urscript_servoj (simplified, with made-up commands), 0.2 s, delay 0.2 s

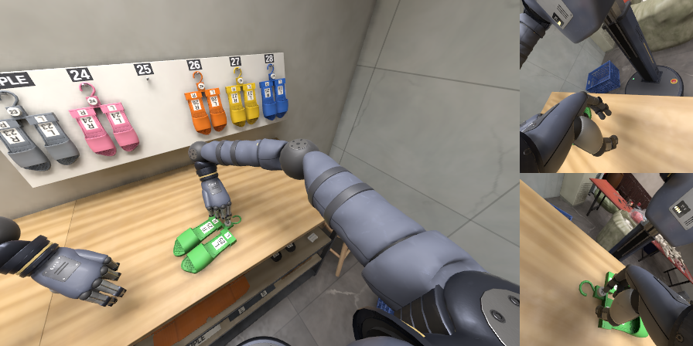R joints 88 6 -104 54 121 -106 -141, 518 -57 44, -1 3 -100, -99 -16 0, 16, tips 15 25 125, 15 69 127, 7 43 75, -10 40 66, -21 39 59. L joints 76 70 -82 113 121 -79 -90, 379 246 78, 8 -6 -99, 59 81 0, 39, tips 15 -20 124, 24 -74 126, 6 -74 125, -10 -40 66, -21 -39 60. Torso joints 666. Base. Head -22 40. Camera 130 -32 538, 71 -29 -64, -38 -93 0
right: servoj([1.5442, 0.1123, -1.8143, 0.9512, 2.1194, -1.8494, -2.4662])
right: rq_move(213)
right: set_thumb([0.015, 0.025, 0.125])
right: set_index([0.015, 0.069, 0.127])
right: set_middle([0.007, 0.043, 0.075])
right: set_ring([-0.010, 0.040, 0.066])
right: set_little([-0.021, 0.039, 0.059])
left: servoj([1.3308, 1.2284, -1.4259, 1.9806, 2.1068, -1.3855, -1.5656])
left: rq_move(152)
left: set_thumb([0.015, -0.020, 0.124])
left: set_index([0.024, -0.074, 0.126])
left: set_middle([0.006, -0.074, 0.125])
left: set_ring([-0.010, -0.040, 0.066])
left: set_little([-0.021, -0.039, 0.060])
set_torso([0.666])
set_base([0.000, 0.000, 0.0000])
set_head([-0.3848, 0.6969])

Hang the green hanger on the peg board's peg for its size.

right: servoj([1.5552, 0.1192, -1.8032, 0.9636, 2.1224, -1.8571, -2.4565])
right: set_thumb([0.015, 0.024, 0.125])
right: set_index([0.015, 0.069, 0.126])
right: set_middle([0.006, 0.044, 0.074])
right: set_ring([-0.010, 0.041, 0.065])
right: set_little([-0.022, 0.040, 0.059])
left: servoj([1.3294, 1.2289, -1.4269, 1.9812, 2.1053, -1.3836, -1.5666])
left: rq_move(151)
left: set_index([0.024, -0.074, 0.125])
left: set_ring([-0.010, -0.040, 0.067])
left: set_little([-0.021, -0.039, 0.059])
set_base([0.000, 0.000, -0.0005])
set_head([-0.3836, 0.6969])
